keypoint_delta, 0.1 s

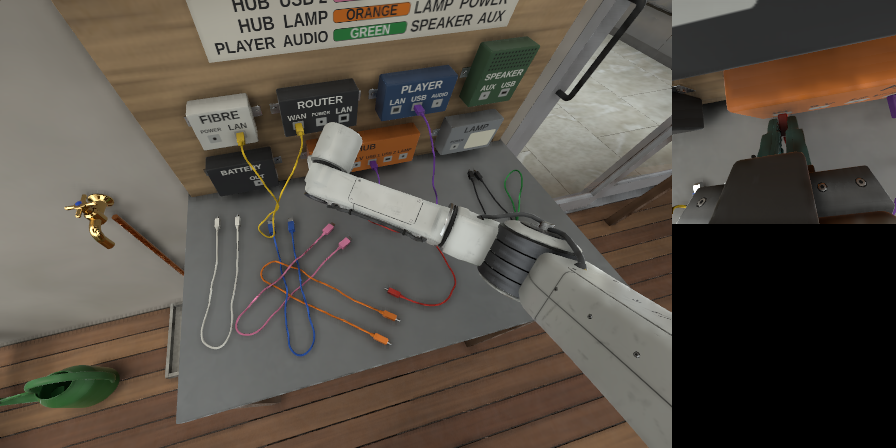R -27 526 500, -13 84 53, 97 0 24, 11. Base. Head -14 57. Camera 602, 0 84 54, 100 0 0

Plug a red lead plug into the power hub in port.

R500499499486501496515501504
